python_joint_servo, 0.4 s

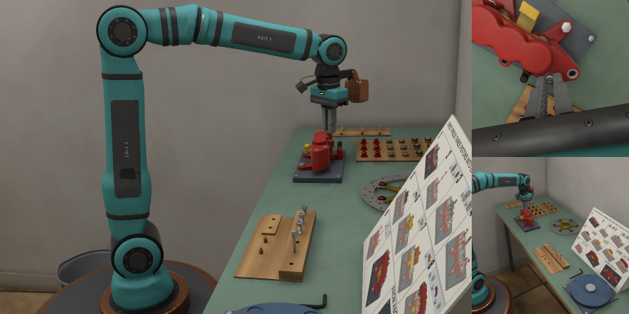R joints -21 1 105 0 74 -17, 614 213 99, -1 0 -100, -61 79 0, 10. Camera 550 -1178 505, -15 94 -32, 99 12 -9
arm.servo_j([-0.368, 0.012, 1.840, 0.001, 1.293, -0.291])
arm.gripper.move(0.010)

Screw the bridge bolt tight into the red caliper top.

arm.servo_j([-0.364, 0.012, 1.841, 0.002, 1.286, 0.170])
arm.gripper.move(0.000)
